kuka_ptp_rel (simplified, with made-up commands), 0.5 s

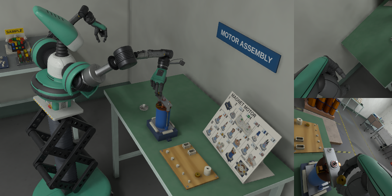R joints -22 137 16 91 122 -108 163, 400 -429 234, -1 0 -100, -87 -50 1, 17, tips 13 28 124, 24 59 124, 6 61 125, -10 43 56, -22 41 51. L joints 83 58 -35 123 -94 101 -146, 411 184 338, -1 0 -100, -91 42 1, 8, tips 15 -31 124, 15 -63 126, 7 -44 74, -10 -40 66, -22 -39 59. Torso joints 261. Base. Camera -631 -1512 1161, 55 64 -54, 77 -64 3

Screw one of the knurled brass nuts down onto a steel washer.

R: PTP_REL {A1 -0.35, A2 0.23, A3 0.18, A4 -0.37, A5 0.11, A6 -0.03, A7 -0.10}
R: GRIP(19.0)
R: SET_thumb({thumb_x -2.5, thumb_y -18.8, thumb_z 5.2})
R: SET_index({index_x 1.2, index_y 7.1, index_z 2.2})
R: SET_middle({middle_x 0.1, middle_y 7.3, middle_z 2.3})
L: PTP_REL {A1 -0.08, A2 0.01, A3 -0.03, A4 -0.15, A5 -0.06, A6 -0.08, A7 -0.15}
L: GRIP(7.3)
